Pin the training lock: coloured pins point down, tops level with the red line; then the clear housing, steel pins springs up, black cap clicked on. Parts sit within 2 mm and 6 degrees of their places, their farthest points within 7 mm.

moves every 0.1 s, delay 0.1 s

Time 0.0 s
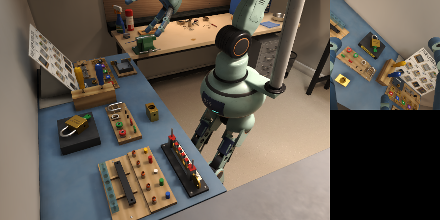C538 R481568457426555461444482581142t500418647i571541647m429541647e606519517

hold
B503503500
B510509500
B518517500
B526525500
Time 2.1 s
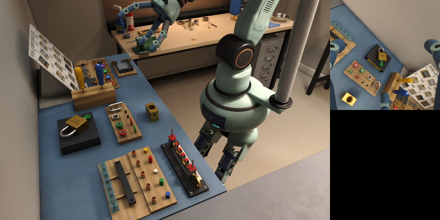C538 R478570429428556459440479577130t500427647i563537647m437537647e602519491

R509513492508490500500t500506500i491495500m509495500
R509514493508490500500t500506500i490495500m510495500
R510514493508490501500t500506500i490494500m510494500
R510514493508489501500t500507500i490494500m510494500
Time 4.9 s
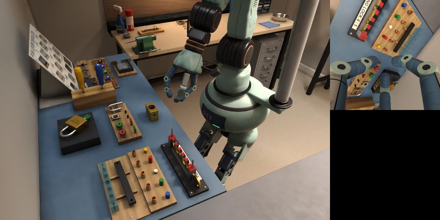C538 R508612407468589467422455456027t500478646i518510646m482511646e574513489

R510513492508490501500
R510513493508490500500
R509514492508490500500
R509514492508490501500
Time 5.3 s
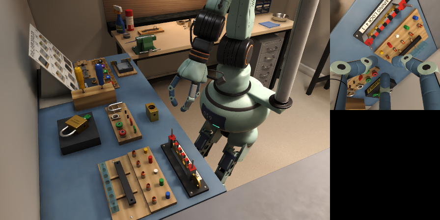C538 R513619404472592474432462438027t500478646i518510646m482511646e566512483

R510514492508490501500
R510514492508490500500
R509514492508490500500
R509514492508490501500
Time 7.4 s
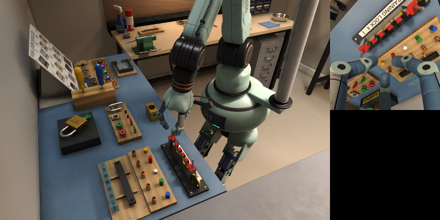C538 R503632393487599497427489432027t500478646i518510646m482511646e548518454

R469529493500516494500
R472539493500514495500
R476543494500512496500
R483535496500509497500
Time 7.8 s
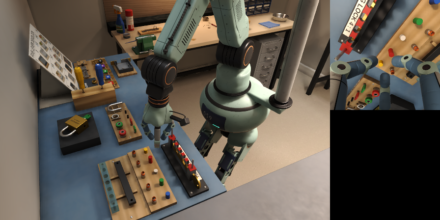C538 R490644390496600500413497451027t500478646i518510646m482511646e535526442

R490524498500506498500
R495511499
hold
hold
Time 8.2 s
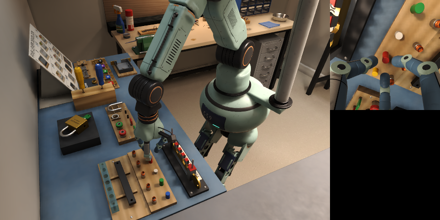C538 R485655388500600500408500460027t500478646i518510646m482511646e527533436

hold
R500505500t500503500i498499500m502499500
R500511500t500503499i497498499m503498499
R500513501t500503500i498499500m502499500
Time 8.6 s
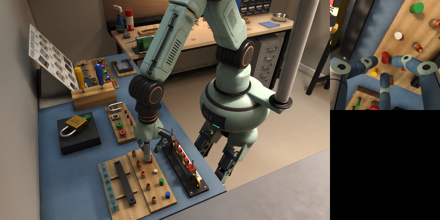C538 R485656388500600500408500460026t500479646i518510646m482510646e527533436

R500512501t500502499i497499499m503499499
R500508500t500499501i501501501m499501501
R500503500t500502499i497498499m503498499
Rt500499501i501501501m499501501
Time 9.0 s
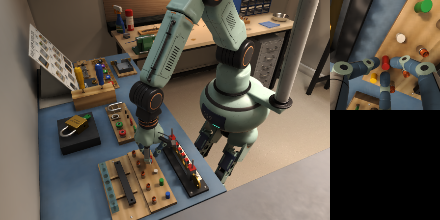C538 R485661388500600500408500460020t500482646i516509646m484509646e525536434

Rt500503499i497498499m503498499
Rt500503501i498499501m502499501
Rt500504501i497498501m503498501
Rt500504501i497498501m503498501
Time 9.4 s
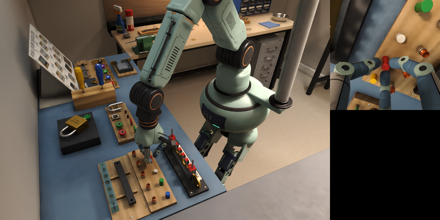C538 R485661388500600500408500460015t500485647i513508647m487508647e525536434

Rt500505500i496497500m504497500
Rt500506500i495497500m505497500
Rt500503498i497498498m503498498
Rt500506496i493496495m507496495
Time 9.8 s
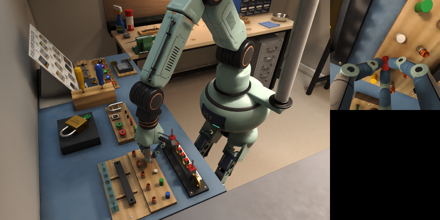C538 R485661388500600500408500460010t500487648i512507648m488507648e525535434

R500499500t500507496i491494494m509495494
R500491500i491495495
R501481500m508495496
R507468499
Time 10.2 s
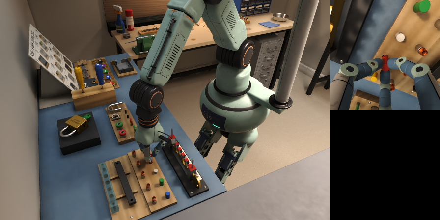C538 R485657388500600500408500460009t500488647i511507646m489507646e527534436

R515459497
R530464495
R543477493
R550488491
